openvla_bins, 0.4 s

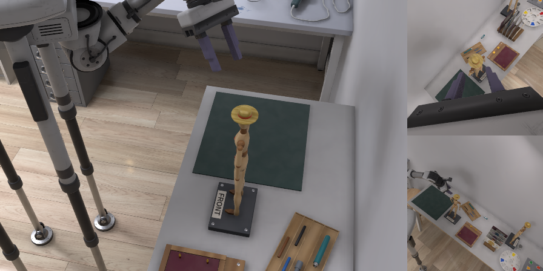R 45 -155 966, 38 88 30, -76 48 -44, 47. Base. Camera 1098, -1 -67 -74

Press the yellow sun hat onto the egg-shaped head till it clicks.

done
